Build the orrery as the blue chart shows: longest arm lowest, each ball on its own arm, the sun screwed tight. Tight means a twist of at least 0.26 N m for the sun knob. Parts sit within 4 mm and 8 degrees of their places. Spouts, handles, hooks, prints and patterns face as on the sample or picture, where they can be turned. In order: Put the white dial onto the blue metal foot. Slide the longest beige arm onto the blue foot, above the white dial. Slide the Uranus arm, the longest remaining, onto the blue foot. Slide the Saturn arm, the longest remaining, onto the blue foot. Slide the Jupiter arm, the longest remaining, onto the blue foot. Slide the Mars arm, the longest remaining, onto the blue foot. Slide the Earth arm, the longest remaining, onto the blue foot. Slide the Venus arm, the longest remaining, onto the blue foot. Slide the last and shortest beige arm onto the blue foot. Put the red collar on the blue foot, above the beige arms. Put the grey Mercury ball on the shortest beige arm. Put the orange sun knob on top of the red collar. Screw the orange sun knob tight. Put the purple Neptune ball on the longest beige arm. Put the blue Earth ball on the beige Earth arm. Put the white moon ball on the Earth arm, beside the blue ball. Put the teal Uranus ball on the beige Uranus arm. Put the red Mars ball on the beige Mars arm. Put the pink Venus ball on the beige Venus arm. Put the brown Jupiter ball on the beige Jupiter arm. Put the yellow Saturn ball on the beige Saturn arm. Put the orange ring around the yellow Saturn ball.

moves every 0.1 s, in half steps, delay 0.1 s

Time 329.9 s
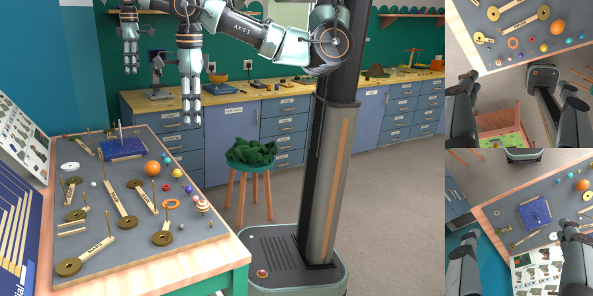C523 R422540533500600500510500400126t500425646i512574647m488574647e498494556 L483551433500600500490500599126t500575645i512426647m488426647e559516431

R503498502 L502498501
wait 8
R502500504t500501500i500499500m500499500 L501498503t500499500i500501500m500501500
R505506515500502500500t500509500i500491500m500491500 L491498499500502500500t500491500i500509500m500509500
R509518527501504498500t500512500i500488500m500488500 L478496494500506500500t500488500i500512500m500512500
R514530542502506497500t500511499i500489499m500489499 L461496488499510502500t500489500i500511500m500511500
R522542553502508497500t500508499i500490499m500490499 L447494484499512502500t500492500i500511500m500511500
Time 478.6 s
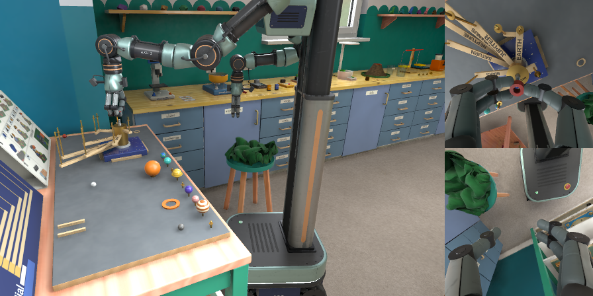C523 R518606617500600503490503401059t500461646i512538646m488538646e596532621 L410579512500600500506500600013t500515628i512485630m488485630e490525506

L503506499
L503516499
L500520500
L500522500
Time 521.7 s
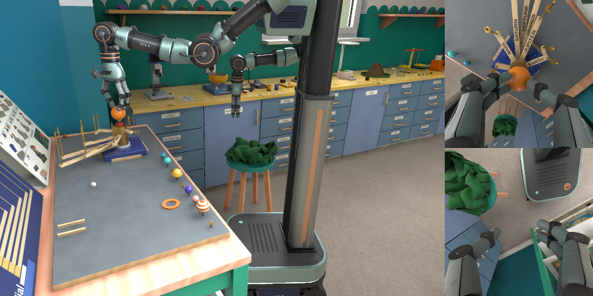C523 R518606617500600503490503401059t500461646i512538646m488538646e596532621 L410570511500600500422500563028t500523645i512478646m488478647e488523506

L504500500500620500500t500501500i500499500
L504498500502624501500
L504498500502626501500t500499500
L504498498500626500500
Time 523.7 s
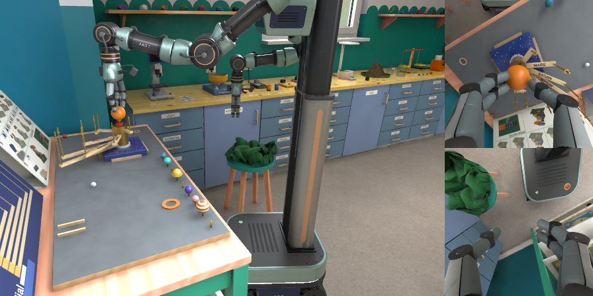C523 R518606617500600503490503401059t500461646i512538646m488538646e596532621 L410570511500600500474500404030t500524646i512476647m488477646e489524506

L501500498500624500500
L501500498500622500500i500503499m500502500
L501500498500610500500
L501498498499586502500t500502500i500501499m500501500
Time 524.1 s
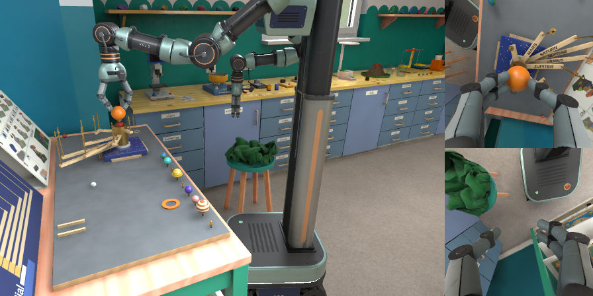C523 R518606617500600503490503401059t500461646i512538646m488538646e596532621 L410571511501600500411501455029t500524646i512478647m488477647e488523506

L501498498499550502500t500507500i500495499m500495500
L501500498500520500500t500506500i500494500m500494500
Li500494500m500494500
L502498501m500497500
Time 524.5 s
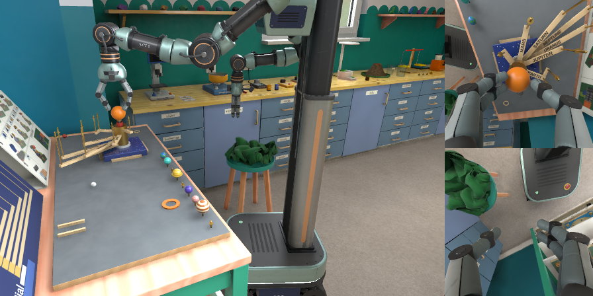C523 R518606617500600503490503401059t500461646i512538646m488538646e596532621 L410571511500600500403500476039t500529646i512473646m488472647e488523506

Lm500499500
hold
hold
L503498499500476500500
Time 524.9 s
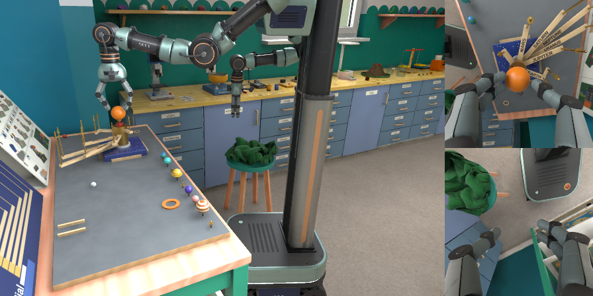C523 R518606617500600503490503401059t500461646i512538646m488538646e596532621 L410571511500600500403500476042t500530646i512471646m488471647e488523506

L503498499500448500500
L503498499500416500500
L503498499500392500500
L504498498500378500500
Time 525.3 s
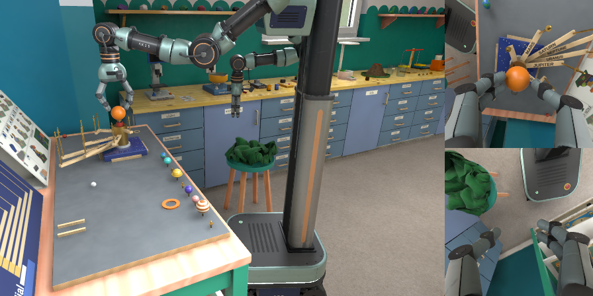C523 R518606617500600503490503401059t500461646i512538646m488538646e596532621 L410571511500600500422500438042t500530646i512471646m488471647e488523506

L504498498500374500500
L504498500500378500500
L504498500499374502500
L504498500499374502500
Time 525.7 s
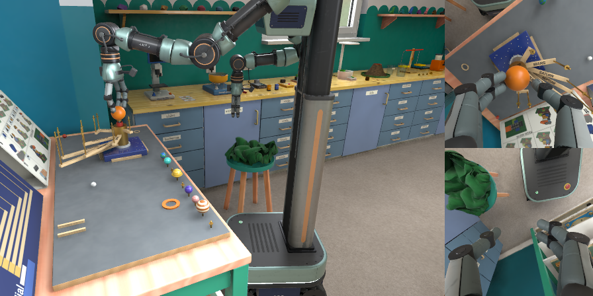C523 R518606617500600503490503401059t500461646i512538646m488538646e596532621 L410571511500600500509500400042t500530646i512471646m488471647e489524506

L502498501500376500500
L502498501502374501500
L502498501502376501500
L504498500500376500500
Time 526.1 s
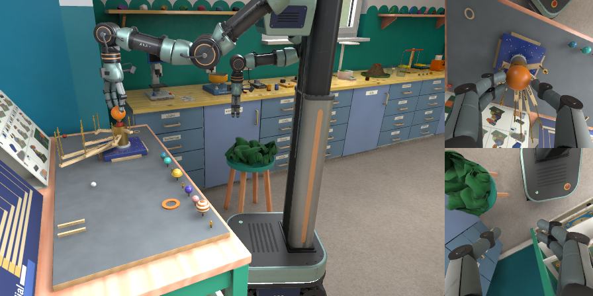C523 R518606617500600503490503401059t500461646i512538646m488538646e596532621 L410571511500600500582500442042t500530646i512471646m488471647e489524506

L503498502500380500500
L502498501500380500500
L502498501500382500500
L502498501500380500500
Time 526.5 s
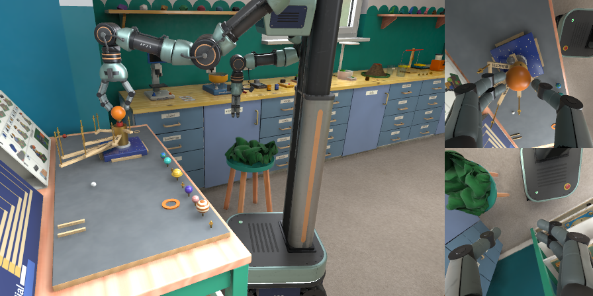C523 R518606617500600503490503401059t500461646i512538646m488538646e596532621 L411571512500600500597500523042t500530646i512471646m488471647e489524507

L502498501500384500500
L502498501500382500500
L502498501500382500500
L502498501500380500500
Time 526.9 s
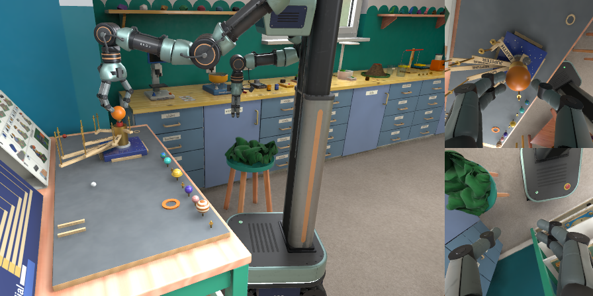C523 R518606617500600503490503401059t500461646i512538646m488538646e596532621 L411571512500600500558500582042t500530646i512471646m488471647e489524507

L500498500500380500500
L500498500500380500500
L501498498499378502500
L501498498499376502500
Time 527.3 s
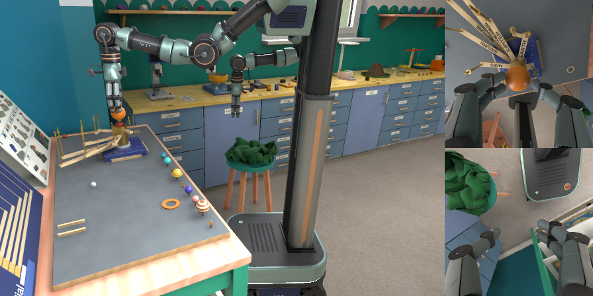C523 R518606617500600503490503401059t500461646i512538646m488538646e596532621 L410571512500600500467500594042t500530646i512471646m488471647e489524507

L502500501500376500500
L500498500500388500500
L501498498500412500500
L501498498500444500500t500495500i500505500m500505500
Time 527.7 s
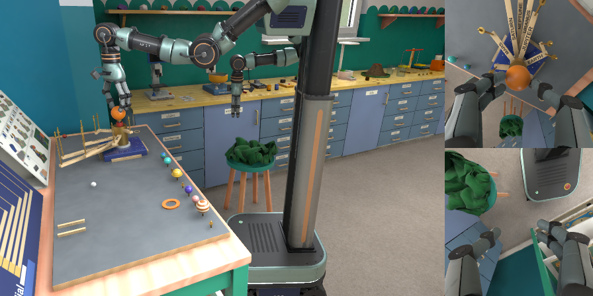C523 R518606617500600503490503401059t500461646i512538646m488538646e596532621 L410571512500600500411500545042t500530646i512471646m488471647e488523507

L503498499500474500500
L503498499t500495500m500505500
Lt500497499i500501500m500502500
Lt500491497i500506498m500507498
Lt500493498i500505499m500505499
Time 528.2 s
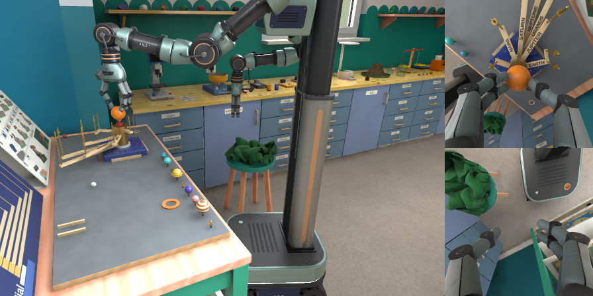C523 R518606617500600503490503401059t500461646i512538646m488538646e596532621 L410571512500600500406500534031t500524645i512475646m488476647e488523507

L503498499502514501500t500496499m500503499
L503498499502536501500
L503498499500568500500m500503499
L502500501500598500500
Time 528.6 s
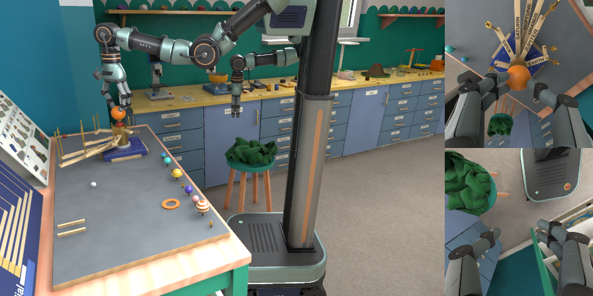C523 R518606617500600503490503401059t500461646i512538646m488538646e596532621 L410571512500600500413500549027t500522645i512476646m488478646e489524507

L502500501500618500500
L502500501499624502500t500496499
L502500501499626502500
L502500501500624500500
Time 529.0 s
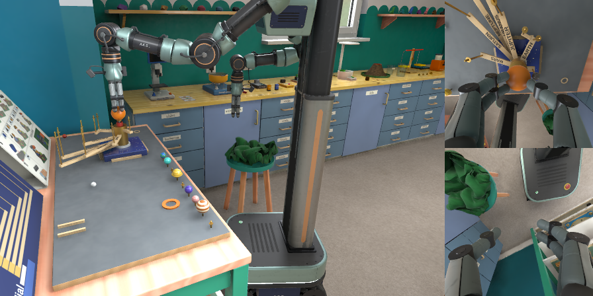C523 R518606617500600503490503401059t500461646i512538646m488538646e596532621 L410571512500600500475500597027t500521645i512476646m488477646e489524507

L502500501500624500500
L503500499502622501500
L502500501502618501500
L502500501500620500500
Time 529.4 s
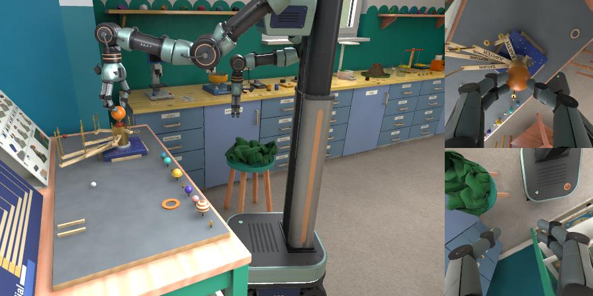C523 R518606617500600503490503401059t500461646i512538646m488538646e596532621 L411571512500600500557500582027t500521645i512476646m488477646e489524507

L502500501500618500500
L502500501500620500500
L502500501500622500500
L502500501500624500500
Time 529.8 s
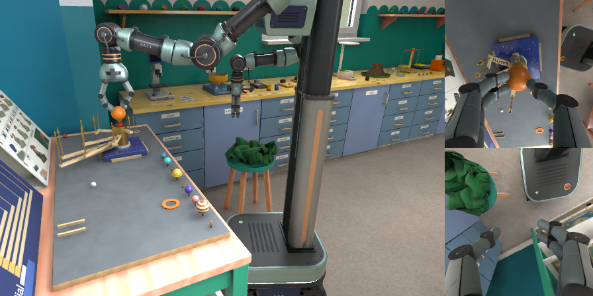C523 R518606617500600503490503401059t500461646i512538646m488538646e596532621 L411571512500600500599500512027t500521645i512477646m488477646e489524507

L502500501500622500500
L502500501500624500500
L502500501500626500500i500502500
L502500501500626500500
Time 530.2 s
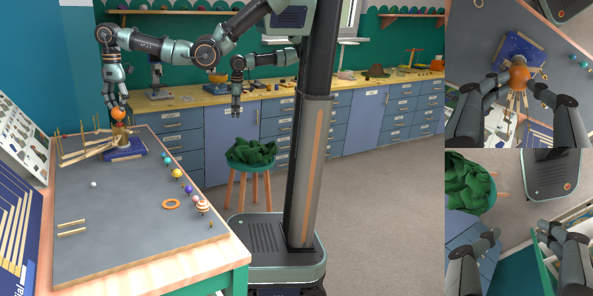C523 R518606617500600503490503401059t500461646i512538646m488538646e596532621 L411571511500600500565500424027t500521645i512477646m488477646e489524507

L502500501500624500500
L502500501500624500500m500503500
L502500501500624500500t500497500m500502500
L502500501500626500500i500501500
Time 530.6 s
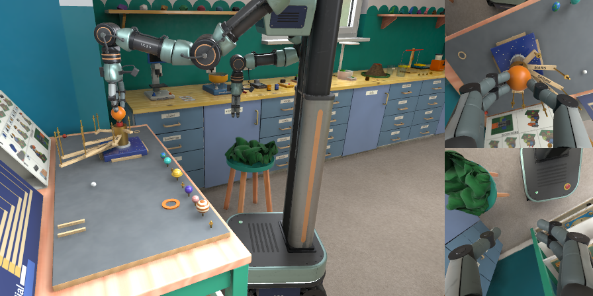C523 R518606617500600503490503401059t500461646i512538646m488538646e596532621 L410571511499600500496500400027t500522645i512478646m488478646e489524507

L502500501498626499500t500498500m500501500
L501500503498624499500i500499500
L501500503500618500500t500499500
L502500501500596500500m500499500
